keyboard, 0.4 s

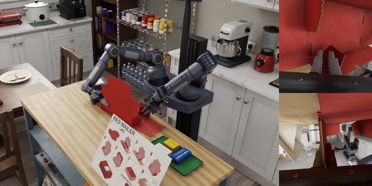R -188 1011 1666, 70 19 -69, 70 2 72, 3. L 50 1026 1607, -49 81 32, -53 -56 64, 12. Base. Camera 1075, 1 48 88, 100 -2 0

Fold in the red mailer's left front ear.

R> x2 L> a3 f4 w16
